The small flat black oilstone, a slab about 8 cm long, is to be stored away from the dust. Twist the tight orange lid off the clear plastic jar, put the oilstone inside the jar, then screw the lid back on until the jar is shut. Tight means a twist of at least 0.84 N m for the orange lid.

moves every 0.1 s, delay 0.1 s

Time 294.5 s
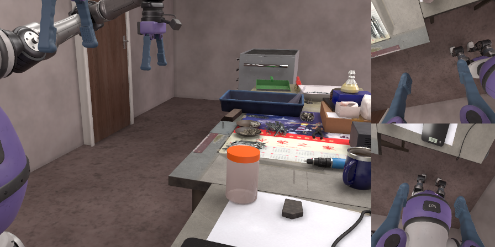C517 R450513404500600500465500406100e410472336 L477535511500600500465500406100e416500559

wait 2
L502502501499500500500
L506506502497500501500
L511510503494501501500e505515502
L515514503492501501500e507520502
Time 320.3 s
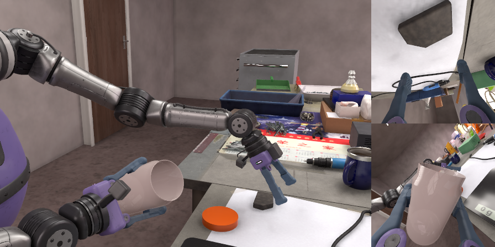C517 R484579405565500576538586467085e393563306 L569612456555579474544500590100e463563494

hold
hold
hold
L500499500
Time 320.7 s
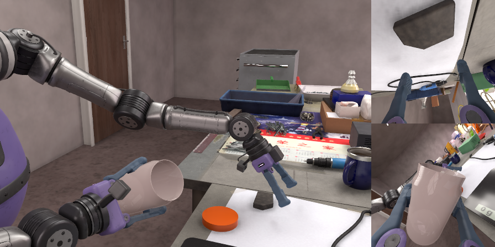C517 R484579405565500576538586467085e393563306 L570612456556579474543500590100e462563494

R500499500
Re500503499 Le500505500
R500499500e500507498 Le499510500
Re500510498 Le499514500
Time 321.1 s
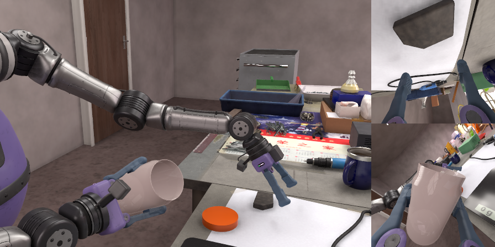C517 R484579405565500576538587467085e393565306 L570612456556579474543500590100e462565495

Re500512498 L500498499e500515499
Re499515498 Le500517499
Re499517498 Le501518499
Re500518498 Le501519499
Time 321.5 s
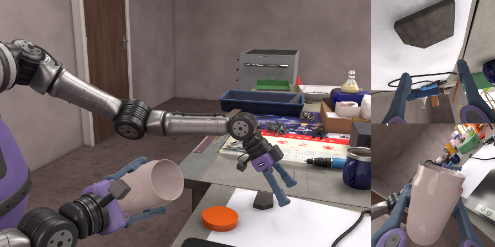C517 R484579405565500576538586467085e393571305 L569612456556579474543500590100e462573494

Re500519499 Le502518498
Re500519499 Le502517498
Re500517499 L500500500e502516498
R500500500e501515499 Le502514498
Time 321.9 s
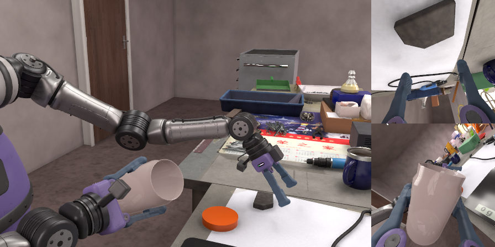C517 R484579405565500576538586467085e393579305 L569612456556579474543500590100e463581494

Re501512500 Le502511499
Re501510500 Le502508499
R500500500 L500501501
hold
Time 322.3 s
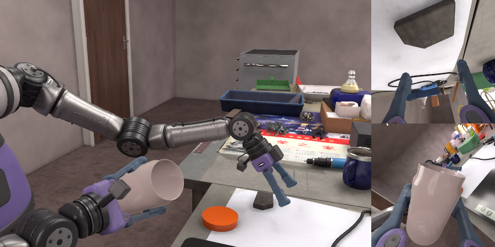C517 R484579405565500576538586467085e393583305 L569612456556579474543500590100e463584493

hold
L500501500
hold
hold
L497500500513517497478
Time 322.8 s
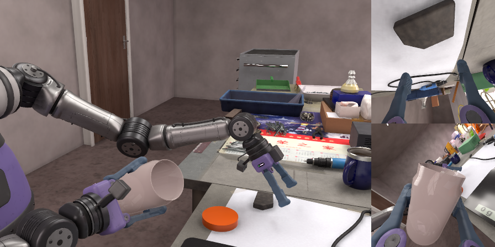C517 R484579405565500576538586467085e393583305 L569612456555579474546497589100e463584493

L495501501526535494500
L494500502530541494500
L494500501529542495500
L494500501528543495500
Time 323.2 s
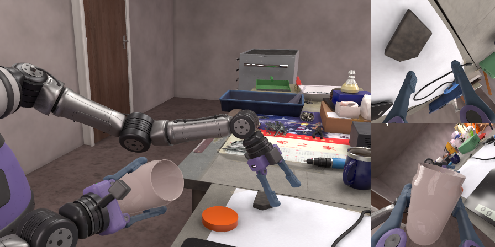C517 R484579405565500576538586467085e393583305 L567612457549584478582464545078e466579495

L494501502527543495500
L494501502526544496500
L494501501525544497500
L494500501524545497500
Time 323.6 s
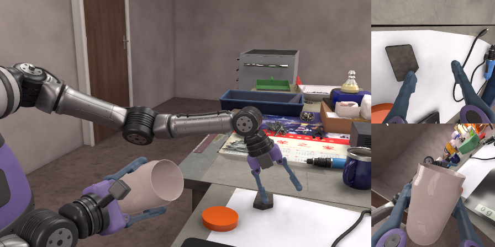C517 R484579405565500576538586467085e393583305 L564613457541589482584455470078e468575496

L494500502524546498500
L493500502522546499500
L494500501521546499500e505489500
L494500501520547500500e505488499
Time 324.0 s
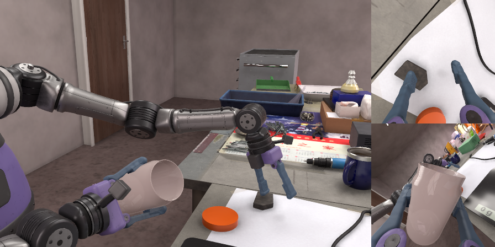C517 R484579405565500576538586467085e393584305 L562613458534593488539474411078e470570496

L494500501519547501500e504489496
L493500501518548501500e504490495
L494500501517549501500
L494500501516549502500
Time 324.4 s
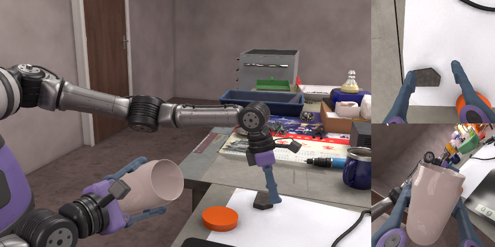C517 R484579405565500576538586467085e393584305 L559613459525596493468501405078e471566494

L494500501515549503500
L494500502514549504500
L494500502513549505500
L493500501512550505500
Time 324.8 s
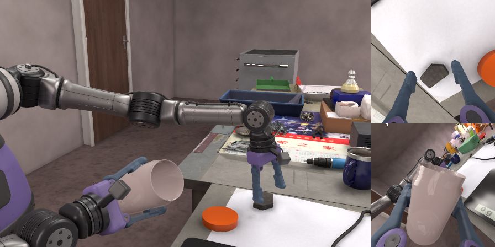C517 R484579405565500576538586467085e393584305 L556613459515599499408514463078e473562490

L493500501511550505500
L494501502509550506500
L495500501508546507500
L497499500505529504500
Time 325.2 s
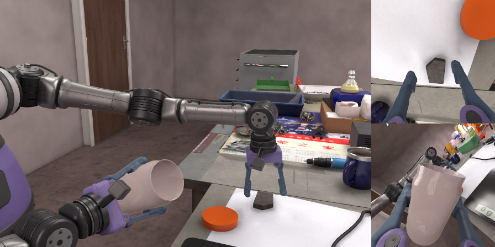C517 R484579405565500576538586467085e393584305 L554613460508600504404507527078e474559485

L498500500
hold
L500500500500500501500
hold
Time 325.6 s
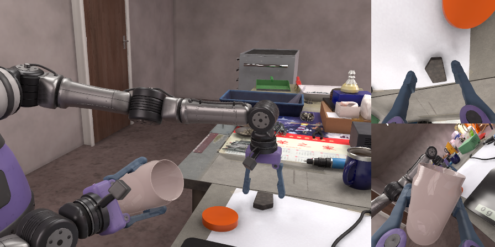C517 R484579405565500576538586467085e393584305 L553613460507600505407505536078e474559485

hold
hold
L501511501
L501521500
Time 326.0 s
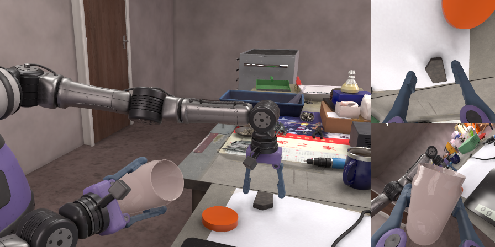C517 R484579405565500576538586467085e393584305 L553614460507600505407505536078e474559484

L500522500
L500517500500501499500
L501509500
L500503500500500500500
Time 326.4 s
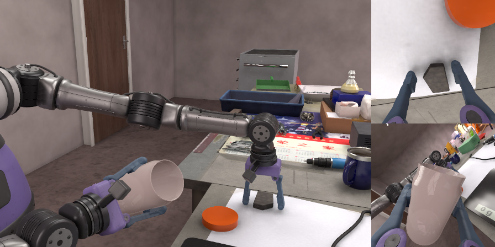C517 R484579405565500576538586467085e393584305 L553622460507600505407505537078e473562482

hold
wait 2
L500500501500500500460
L500500500500500500460
L500500500500500500460
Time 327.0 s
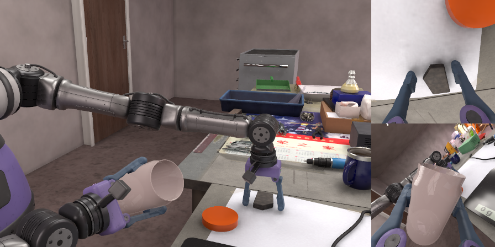C517 R484579405565500576538586467085e393584305 L553622460507600505407505537064e473562482

L500500500500500500460
L500500500500500500490
L500500500500500500490
L500500500500500500490
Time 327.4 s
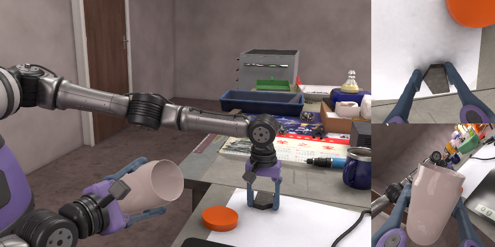C517 R484579405565500576538586467085e393584305 L553622460507600505407505537050e473562482

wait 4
R500500500499500498500 L494483500e500497520
R499500500497500496500 L487466498499498499500
R499499500497500496500 L483457485497493498500
L483455469495488497500
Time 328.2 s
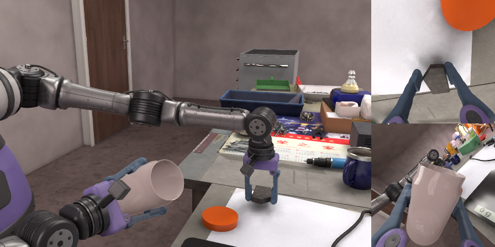C517 R484579405565500576542584465085e393584304 L549610457509600503406508532050e473561493

R500501499500500500500 L484459457494485496500
L486463452493482495500
L487465449492481495500
R500500500 L487466450491482495500
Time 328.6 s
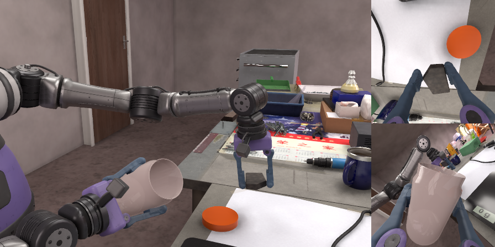C517 R484579405565500576542584465085e393584304 L543596440515599497402516509050e474559490

L487466450491482495500
L487466450491482496500
L487466450490482497500
L487466450490482497500e500487473
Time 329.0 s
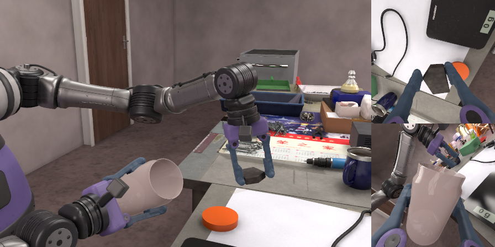C517 R484579405565500576542584465085e393584304 L537581418524596489404521480050e474555479

L486466451489482497500e500485473
L482468452488482497500
L475473455488481497500
L467477460488481498500
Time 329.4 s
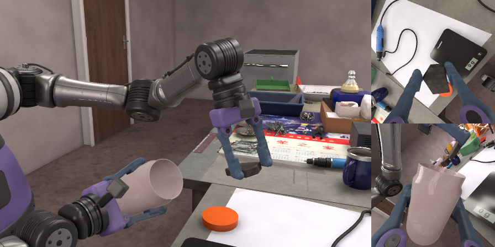C517 R484579405565500576542584465085e393584305 L530567397533592480415519450050e474551468

L460486470488484499500
L458494480490487499500
L463499488492490500500
L472500492494493500500
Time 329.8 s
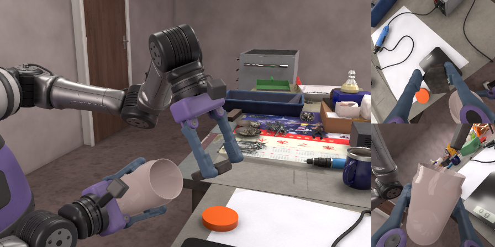C517 R484579405565500576542584465085e393584304 L512561385540588474430511430050e472556465

L485500496497496501500
L495500499
hold
hold
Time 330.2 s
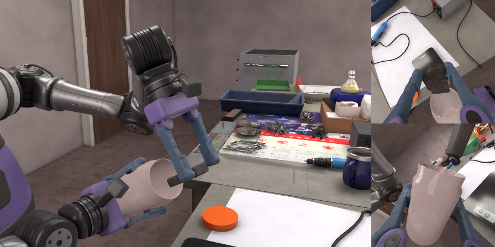C517 R484579405565500576542584465085e393584304 L506561383541587472433508426050e472558464

L493508506
L485515513
L482517515e502508523
L483517514e502505524
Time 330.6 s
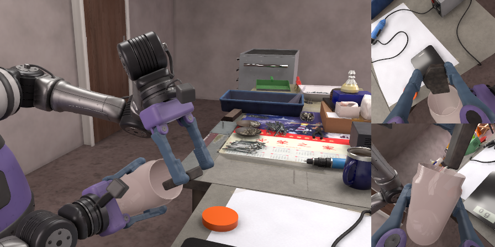C517 R484579405565500576542584465085e393584304 L502566387541587472433508426050e472562470

L486516511e500507517
L491514508
L496507504
L499503501501500500517
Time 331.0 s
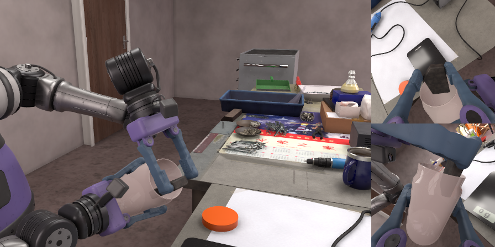C517 R484579405565500576541584465085e393584304 L497572391541587472433508426050e472565476

hold
hold
hold
hold
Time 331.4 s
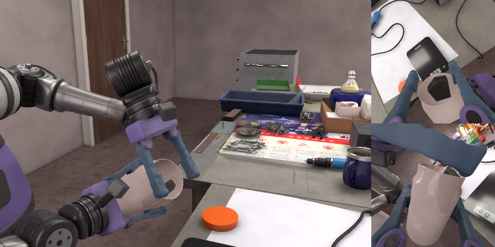C517 R484579405565500576542584465085e393584305 L497572391541587473433508426067e472565475

hold
hold
L510487493
L522477490499498502533
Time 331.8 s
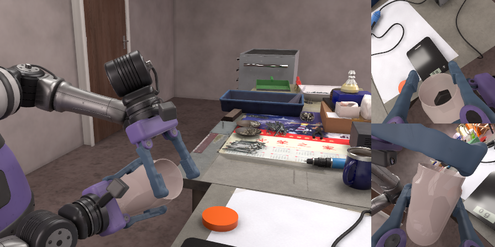C517 R484579405565500576542584465085e393584304 L500568389541587473433508426067e473563474

L532486506499492507500
R500500500499500499500 L538503527500486512500
R501500501496500495500 L537517541500483514500
R500499500492500490500 L530525545500482514500e501505522
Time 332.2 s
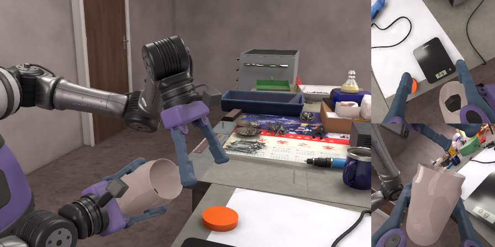C517 R484579405565500576545581462085e393584304 L514570399531593479447498415100e473560475

R500499500490500488500 L521531548501481514500e501502530
R500499500490500488500 L514533548502481513500e499505530
R500499500490500488500 L509536548503481512500e497508529
R500500500490500488500 L504539547504482511500e496508529
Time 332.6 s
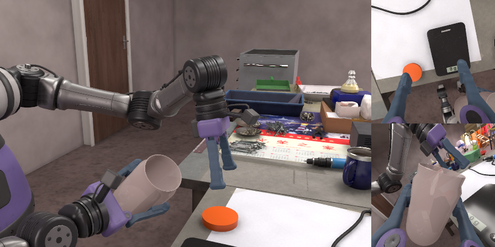C517 R484579405565500576560562449085e394582304 L522587422514598490479493403100e473563488

R500500500490500488500 L502539547505482511500e494510527
R500500500490500487500 L501539545505483510500e493513522
R500500500490500487500 L501539538504485508500e493514517
R500499500490500488500 L501538528504489506500e493513512
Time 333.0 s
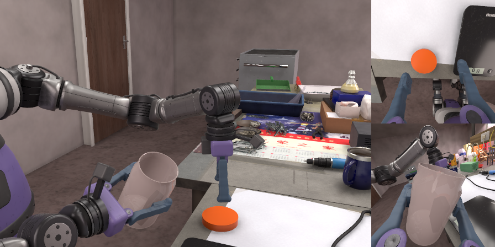C517 R484579405565499576569544442085e394582304 L522602439503600498501498400100e470568499

R500499500490500488500 L501534516503494504500
R500500500490500488500 L500528505501498501500
R500500500490500488500 L499516500
R499499500490500488500
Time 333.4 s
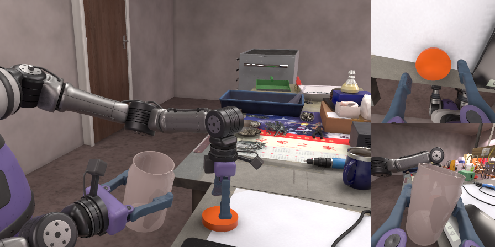C517 R484579405565500576575521437085e394581304 L523614443500600500507500400100e468572500

R499499500490500488500
R500500500490500489500
R500500500494500493500 L500500500
hold
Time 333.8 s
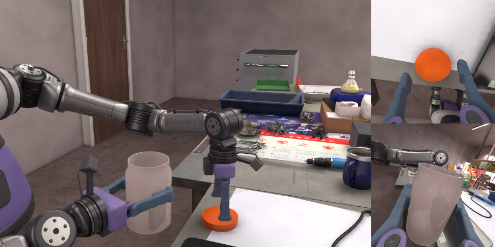C517 R484579405565500576576501435085e395580303 L523614443500600500507500400100e468572500

hold
hold
L500510500
L499519500
L499520500
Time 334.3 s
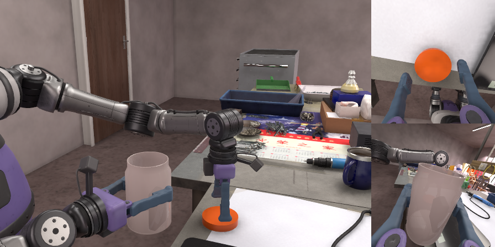C517 R483579405565500576576501435085e395580303 L522617443500600500507500400100e467574500

L500515500
L500509500
L500503500
hold
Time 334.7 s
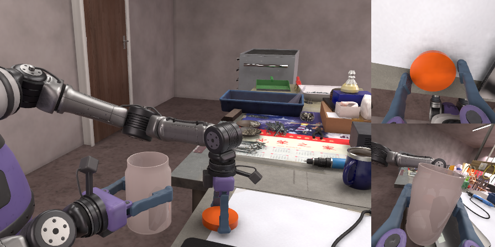C517 R484579405565500576576501435085e395580303 L522623443500600500507500400100e467576500

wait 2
L500500500500500500460
L500500500500500500460
L500500500500500500460
hold
L500500500500500500460
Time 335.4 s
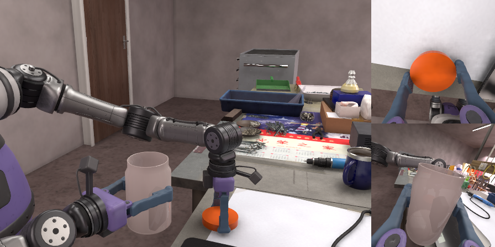C517 R484579405565500576576501435085e395580303 L522623443500600500507500400090e467576500

L500500500500500500490
L500500500500500500490
L500500500500500500490
hold
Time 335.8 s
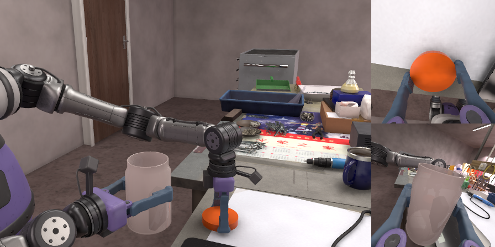C517 R484579405565500576576501435085e395580303 L522623443500600500507500400089e467576500

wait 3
L499482499500499500500
L497464498500498500500
L493451493500493500500e507482499
L489447488500488500500e510472499
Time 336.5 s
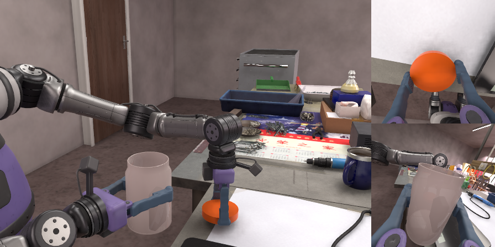C517 R484579405565500576576501435085e395580303 L521612442500600500510500400089e468571500

L487445486500485501500e512459501
L486445486500484501500e511453501
L485445486500484501500e508453499
L484446485500484501500e505450498
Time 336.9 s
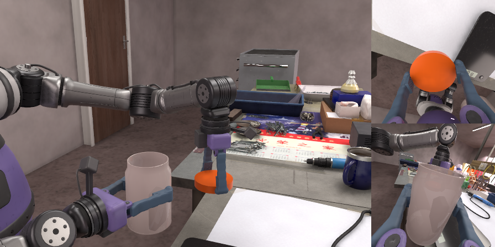C517 R484579405565500576576501435085e395580303 L516588436500600500532500405089e473552500

Re500500500 L483448482500483500500e502447495
L480450479500481500500e499447492
L474456474500478500500e496448488
L468465468499475500500e496461484
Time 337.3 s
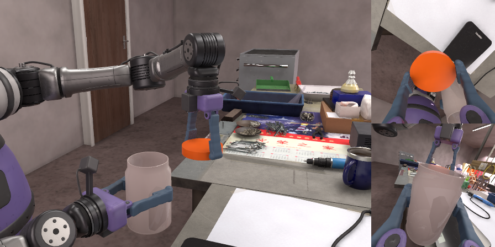C517 R484579405565500576576501435085e395581303 L505563426500600500561500420089e473529496

L464479464499474500500e499479478
L462490462500474501500e500488475
L464497464500476501500e500490475
L469500468500479500500e497485479
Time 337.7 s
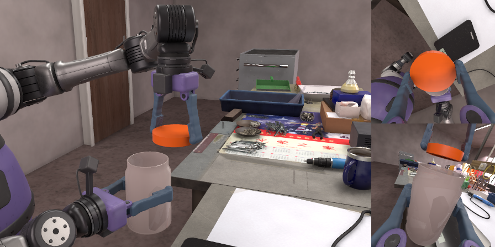C517 R484579405565500576576501435085e395580303 L489557410500600501586500449089e472521486

R500500500 L478506478499485500500e497489487
L487511487499491500500e499497494
L495509495
hold
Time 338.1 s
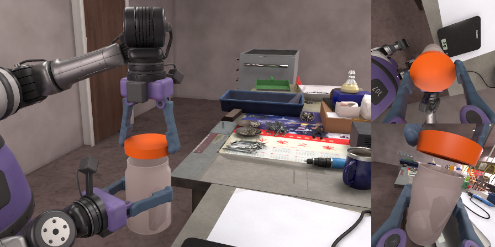C517 R484579405565500576576501435085e395580303 L482560403500600500593500463089e471518482

L500500500
hold
L500501500
L500505501
L500509501
